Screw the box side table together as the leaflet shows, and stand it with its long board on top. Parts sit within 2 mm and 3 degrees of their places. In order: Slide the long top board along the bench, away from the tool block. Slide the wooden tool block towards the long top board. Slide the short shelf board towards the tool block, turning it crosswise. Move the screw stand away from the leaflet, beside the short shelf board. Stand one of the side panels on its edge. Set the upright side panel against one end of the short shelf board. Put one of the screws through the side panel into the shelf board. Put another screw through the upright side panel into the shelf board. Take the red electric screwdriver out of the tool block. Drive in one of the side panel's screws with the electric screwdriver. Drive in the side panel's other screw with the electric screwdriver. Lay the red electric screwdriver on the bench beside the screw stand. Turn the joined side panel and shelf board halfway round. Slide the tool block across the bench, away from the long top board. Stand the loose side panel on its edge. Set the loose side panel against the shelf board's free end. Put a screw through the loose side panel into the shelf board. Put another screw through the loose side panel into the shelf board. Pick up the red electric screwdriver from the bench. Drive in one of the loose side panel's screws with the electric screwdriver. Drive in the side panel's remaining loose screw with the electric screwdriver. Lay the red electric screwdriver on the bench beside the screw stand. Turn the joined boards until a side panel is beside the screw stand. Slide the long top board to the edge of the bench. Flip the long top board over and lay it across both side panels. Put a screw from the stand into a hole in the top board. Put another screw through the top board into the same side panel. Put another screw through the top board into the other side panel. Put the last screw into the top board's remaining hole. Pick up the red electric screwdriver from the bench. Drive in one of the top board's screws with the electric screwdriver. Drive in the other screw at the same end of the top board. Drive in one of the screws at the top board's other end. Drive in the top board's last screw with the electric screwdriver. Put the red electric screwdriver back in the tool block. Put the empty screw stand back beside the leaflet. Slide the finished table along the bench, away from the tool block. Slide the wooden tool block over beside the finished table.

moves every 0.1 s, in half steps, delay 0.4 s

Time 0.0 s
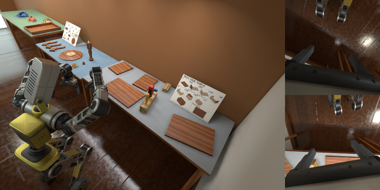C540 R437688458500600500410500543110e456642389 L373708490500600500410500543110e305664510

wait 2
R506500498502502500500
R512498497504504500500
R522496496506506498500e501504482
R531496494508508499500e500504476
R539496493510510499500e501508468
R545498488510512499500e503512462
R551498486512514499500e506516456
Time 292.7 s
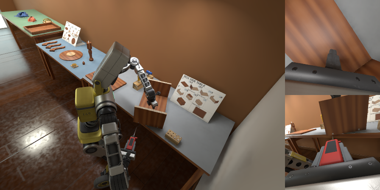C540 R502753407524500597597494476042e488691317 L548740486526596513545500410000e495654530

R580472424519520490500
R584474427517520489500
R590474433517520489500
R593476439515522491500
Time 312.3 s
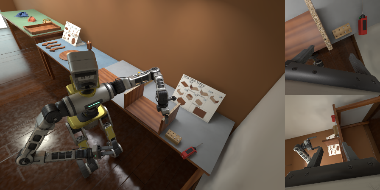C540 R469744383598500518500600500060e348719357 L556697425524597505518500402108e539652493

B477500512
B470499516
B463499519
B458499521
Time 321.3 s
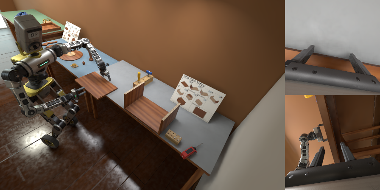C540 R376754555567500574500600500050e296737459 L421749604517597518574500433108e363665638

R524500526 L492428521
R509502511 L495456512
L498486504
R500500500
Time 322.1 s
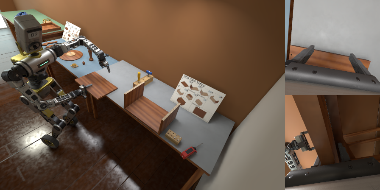C540 R388754568567500574500600499035e308735472 L419727610517597518574500433108e354663644

hold
hold
hold
hold
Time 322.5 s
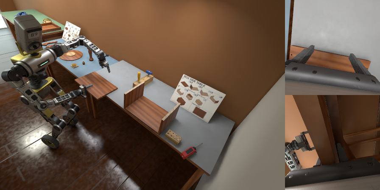C540 R388754568567500574500600500018e309735472 L419727610517597518574500433108e354663644

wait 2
Re508498495
Re517494491
Re523492488
Re527488486
Re533484485
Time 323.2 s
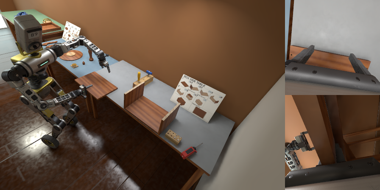C540 R388754568567500574500600500018e309735472 L419727610517597518574500433108e354663644

R500498500e537480485
Re541478485
R500490500e533480487
R500464500e509492487
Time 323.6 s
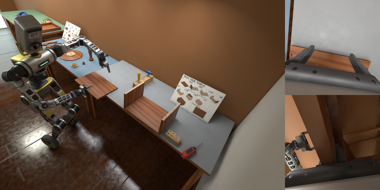C540 R388754568567500574500600500018e313734470 L419727610517597518574500433108e354663644

R500440496502500498500
R499426486504502496500
R497428466507510493500
R493440433505520492500
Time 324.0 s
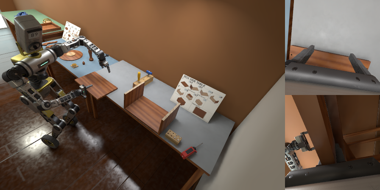C540 R388754568567501574499600499018e319730466 L419727610517597518574500433108e354663644

R491448411504524494500
R490452399506524495500
R492456397507524493500
R492460395505524490500
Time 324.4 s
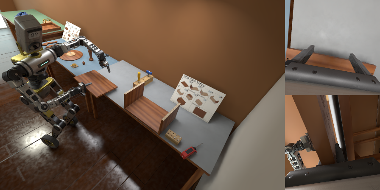C540 R388744562570504571498600497018e314732459 L420727610517597518574500433108e354663644

R491462395505524492500e449492442
R491462393505526492500e450488444
R493462393505526492500e450484448
R493462393503524492500e450480450
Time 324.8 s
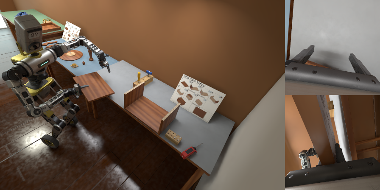C540 R386737540583504556497600498018e305730444 L420727610517597518574500433108e354663644

R491462393503524492500e450476452
R491464391503526490500e451474456
R491462391503526490500e453470458
R491462391501526490500e455466458
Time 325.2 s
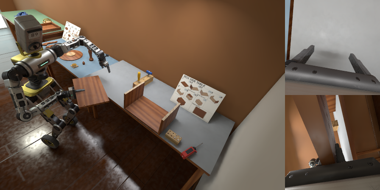C540 R384733520591504541496600499018e298727435 L419727610516597518574500433108e354663644

R491466409497522490500e465468465
R496476450485512489500e484480481
R501484488473502488500e501492492
R502486502461498485500e508496497
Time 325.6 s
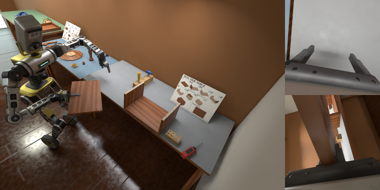C540 R381727494598504521496600500018e285719422 L419727610517597518574500433108e354663644

R502488500455500482500e508496497
R500490500449500482500
R500490500443500481500
R500490502441500483500
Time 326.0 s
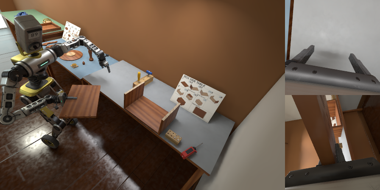C540 R381725484599504513498599484018e284716419 L419727610517597518574500433108e354663644

R500490500443500483500
R500490502443500483500
R500492500441502483500e517490493
R502490500441502485500e519490493
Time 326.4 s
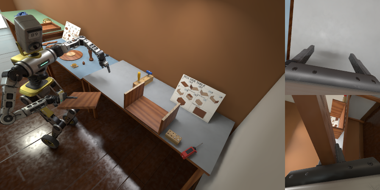C540 R381725484599501513506584446018e286714418 L419727610517597518574500433108e354663644

R502490500443500485500
R500492502443500485500
R500492502441502483500
R500492502441502483500
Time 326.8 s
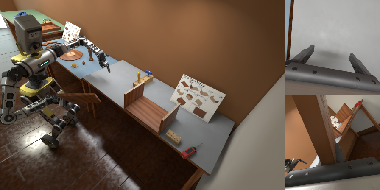C540 R381725484599500512511550414018e289712416 L419727610517597518574500433108e354663644

R500490500443500485500
R500492500443500485500e515488493
R500490500441502483500
R500490502441502483500
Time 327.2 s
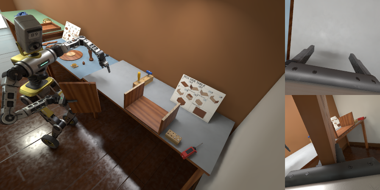C540 R381725484599500513513506401018e291711416 L419727610517597518574500433108e354663644

R500490502441502485500
R500492502441500485500
R500492500441500483500
R500492500443502485500e516490495
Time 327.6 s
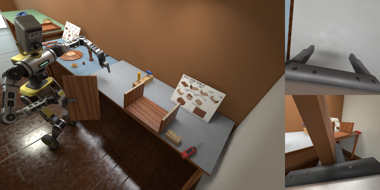C540 R381725484599500513512461409018e294709414 L420727610517597518574500433108e354663644

R500490500443502485500e518488495
R502490502441500485500e520486496
R500492502443500483500
R500492500447502486500
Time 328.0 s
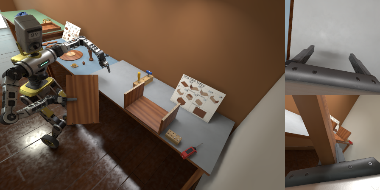C540 R381725484599500513508424436018e296707414 L419727610517597518574500433108e354663644

R500492502457500486500
R502490500467500487500
R500494500479500490500
R500492500491502493500
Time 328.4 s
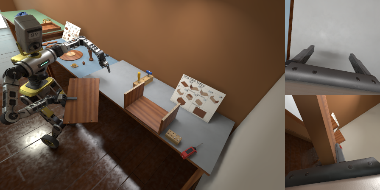C540 R381725484599500513503403476018e300705413 L420727610517597518574500433108e354663644

hold
R500490500501500492500
hold
hold
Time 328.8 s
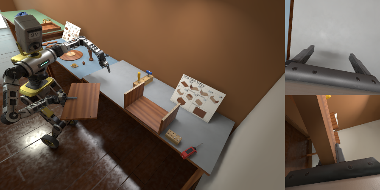C540 R381725484599500513500400499018e300704413 L420727610517597518574500433108e354663644

R500492500498500494500
R500492500 L498500498500500500494
R495492482501506492500 L493496465496500504500
R491494459501512492500 L486492425491500507492
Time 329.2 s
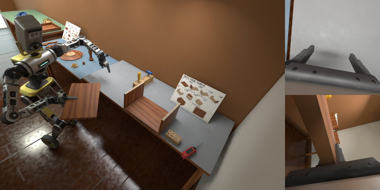C540 R381725484599500513500400499018e300704413 L419727610517597518574500433108e354663644

R491494443500518494500 L482490402489500509500e545482468
R488494445500516494500 L482492398487500511492e547476462
R488494445501516492500e479482484 L482492398487500511500e546480458
R488494445501516492500e483482487 L482490398487500511493
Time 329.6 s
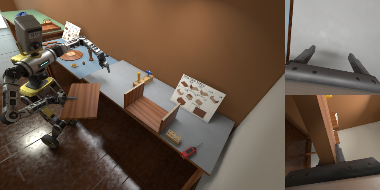C540 R380725481599500510500400500018e298703412 L419727605515598516574500433095e358662642

R490492445501516492500e481484488 L480490398487500511500
R490496447500516494500e475488486 L480490398487500511492
R489494443498516494500 L482490398487500511500
R489492443497516492500 L482490400487500511493
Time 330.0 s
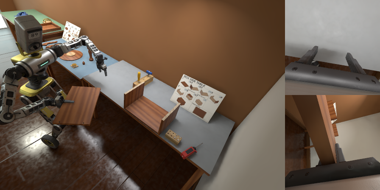C540 R378725469600500498500400499018e293699409 L415725583507599508574500433080e368658633

R488494445498516494500 L482490400487500511500
R490494447498516494500 L482490398487500509495
R493492463 L480490398487500511500
R497492486 L480490398487500511500e529494436
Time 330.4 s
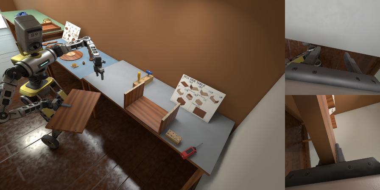C540 R375725457599500486500400499018e288696406 L411723561499600499574500433065e377657622

L482490400487500511500
R500492502497502494500 L482488400487500509500
L482490398487498509500
L482488398487500511500
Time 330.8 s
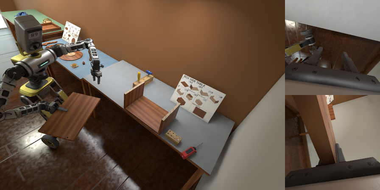C540 R373726448597500477500400499018e285694405 L407721539490599490574501433060e384656608

L482490400487500511500
L482488402487500509500
L485492435491500507500
L494496473
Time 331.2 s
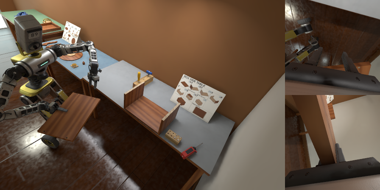C540 R373726448597500476500400500018e285694405 L403719517483597482575500433060e389658593

hold
hold
hold
hold
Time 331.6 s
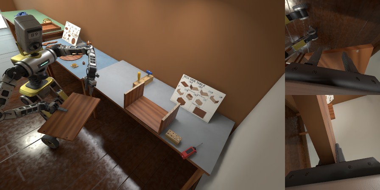C540 R373726448597501477500400500018e285694405 L400717500476594475574501433060e390659582

hold
R502488502 L500498504
hold
hold
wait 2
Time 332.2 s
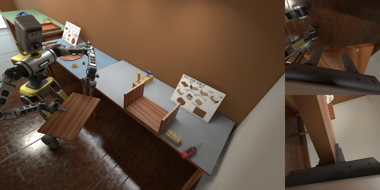C540 R373726448597501476500400500018e285694405 L400717500477594475574500433060e390659582

R498488500 L498494500
R500476500e500480498 L498484500e500480500
R500460500e500464498 L498468500e500464500
R500448502e502454500 L500456502e500454502
R500442502e500452498 L500450502e500450502
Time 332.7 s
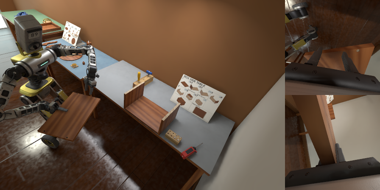C540 R373725448597501477501400500018e285694405 L400717500477594475574501433060e390659583

R500430502e496446496 L500440502e500446502
R500434502e496448498 L498442500e500448502
R500442500e498452498 L498448500e500452502
R502448500e498454500 L500454500e500454502
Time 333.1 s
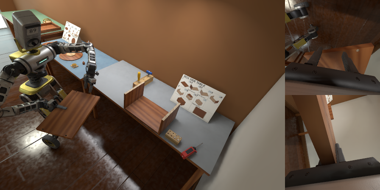C540 R373716448597501477501400500018e286685405 L400708500477594475574500433060e390650583

R500448502e498454500 L500454502e500454502
R500448502e500454500 L498454502e500454502
R500448502e500454500 L498456500e500454502
R500450500e500456500 L500458500e500456500
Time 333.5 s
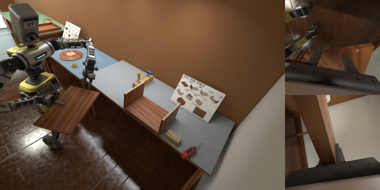C540 R374704448597501477501400500018e285674405 L400697500477594475574500433060e390639583

R500460502e500460502 L500466500e500460500
R500474502 L500480502e500476502
hold
hold
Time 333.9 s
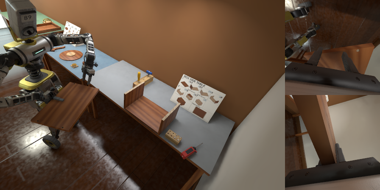C540 R373695448597500477500400500018e285664405 L400687500477594475574500433060e390629583

hold
hold
hold
B502500499
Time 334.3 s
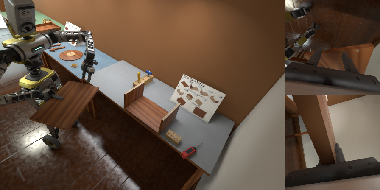C540 R374693448597501476501400500018e286662405 L400685500477594475574501433060e390627583

B506500497
B512500494
L500500500 B519500490
B527500486
B534499482
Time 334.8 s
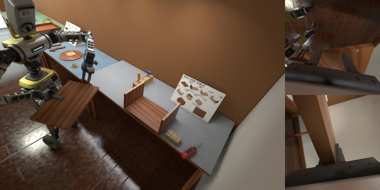C540 R374693448597500476500400500018e286662405 L400685500477594475574500433060e391627582

B539499479
R500492498 L500500498 B545499476
B550499473
B555498470
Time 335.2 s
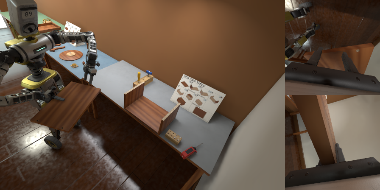C540 R379693442596500473500400500018e291662402 L408685494476594476572500430060e403627574

B560498468
B564498466
B567498465
B569498463
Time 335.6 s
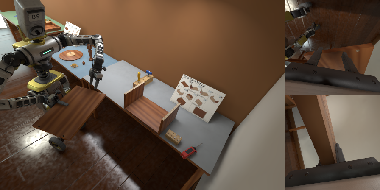C540 R391693428594500466500400500018e301661395 L423685478474594477566500425060e426627558

B571498462
B573497461
B574497461
B573497460
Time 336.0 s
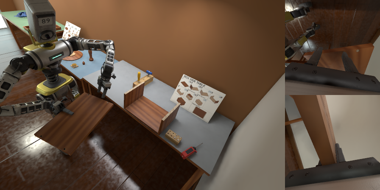C540 R406693408590500456500400500018e313661384 L443685454472594480558501419060e455627533

B572497461
B571497462
B570498463
B567498464
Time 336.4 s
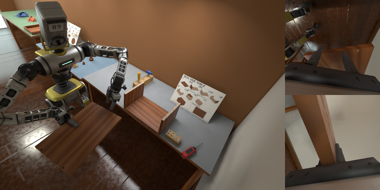C540 R421693384584501446500400500018e325661371 L463685425470594484548501413060e483627502

L498498502 B563498466
B559498468
B555499470
B551499473
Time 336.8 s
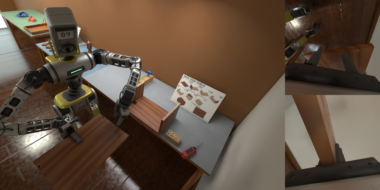C540 R432693359578501437500400500018e335661357 L478685395468594487538501408060e507627469

B545499476
B539499479
B533500482
R502490504 L500498504 B526500486
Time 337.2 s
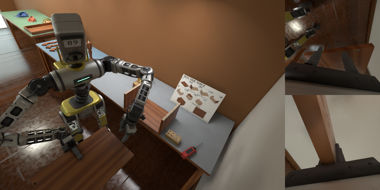C540 R438693337571501430500400499018e342661345 L488685369467594491529501404060e523626442

B519500490
L500498504 B513500494
R498490502
B501500501
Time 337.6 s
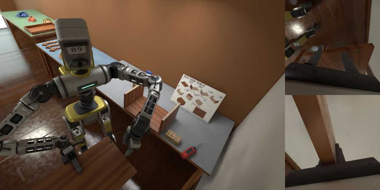C540 R442693323567501426500400499018e345662337 L493685352466594493523501403060e532626424

B500500507
B500500514
B500500521
L502500502 B500500527
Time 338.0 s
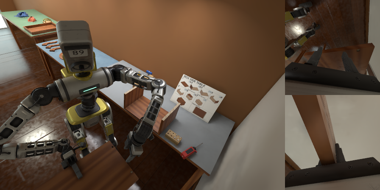C540 R443693319566501425500400499018e346662336 L495685347466594493522501402060e534627420

R502492502 B501500533
B501500539
R502492500494498496500 B500500545
B500500551
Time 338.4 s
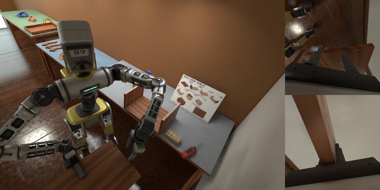C540 R448693321569501428500400499018e352662332 L499685351467594491527501404060e534627427

R500490504 L500498504 B500500556
B500500560
R502492502 B500500565
B500500569
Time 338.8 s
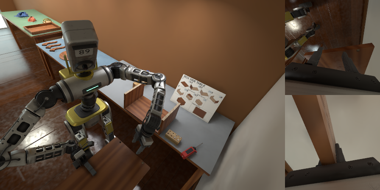C540 R463693325578501438500400499018e367661323 L509685361468594487538501408060e535627442

B500500573
B500500576
B500500579
L500498502500498500500 B500500581
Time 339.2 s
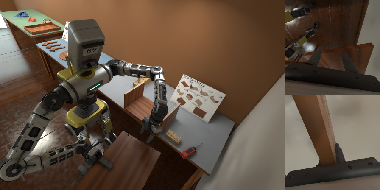C540 R483693335588501453500400500018e390662315 L521685379471594482555500416060e532627464

R500492502497500494500 B500500583
B500500585
L498500502 B500500586
B500500586
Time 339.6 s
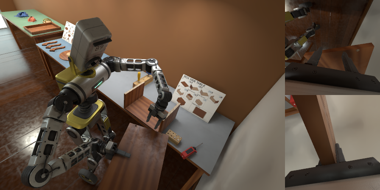C540 R505693352597501475501400500018e419662312 L532685404476594475572500431060e523627490

B500500586
B500500586
R498490502498500494500 B500500585
B500500583
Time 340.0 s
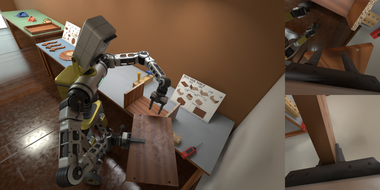C540 R524693376600501500501400500018e451662316 L537685434483594470588500452060e506626514

B500500581
R498492498501500492500 B500500579
B500500576
B500500572
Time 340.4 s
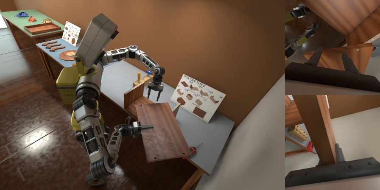C540 R536693405597501526501400501018e481661327 L534685463491594467597501476060e484627534

B500500568
R498492500502502494500 L498498498 B500500565
B500500560
R498492500504500494500 B500500555
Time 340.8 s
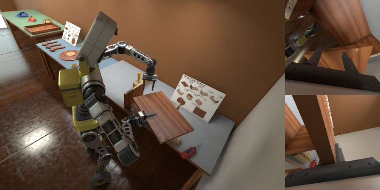C540 R540693432588501547500400502018e504661344 L525685489499594465600501499060e460627546

R500492500 B500500550
R500492498506500495500 B500500545
L500500500 B500500539
B500500533
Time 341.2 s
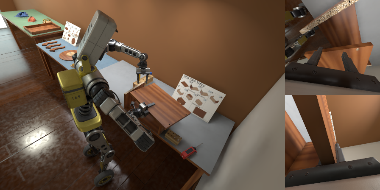C540 R539693453579501561500400503018e517662357 L515685506505594466599501516060e444626550

L500500498 B500500526
B500500520
B500500514
R500490498506502497500 B500500507
